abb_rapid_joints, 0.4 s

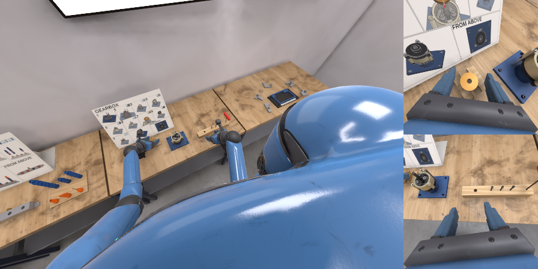R joints 24 -18 120 22 -68 145, 443 -290 136, 63 11 -77, 17 -99 0, 60. L joints -5 19 58 42 -44 120, 651 63 44, 54 -51 -67, -68 -73 0, 67. Torso joints 831. Base. Camera 90 -32 881, 45 -24 -86, -47 -88 0
T_ROB_R: MoveAbsJ [23.9,-17.9,119.8,22.4,-68.3,144.5], vmax, fine, tool0;
T_ROB_R: g_MoveTo 60.4;
T_ROB_L: MoveAbsJ [-4.9,18.7,57.9,41.6,-43.9,119.7], vmax, fine, tool0;
T_ROB_L: g_MoveTo 67.5;
Set_torso [830.9];
Set_base [0.0,0.0,0.0];

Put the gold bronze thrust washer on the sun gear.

T_ROB_L: MoveAbsJ [-4.8,19.5,55.0,43.2,-42.3,117.5], vmax, fine, tool0;
Set_base [0.1,0.0,0.0];
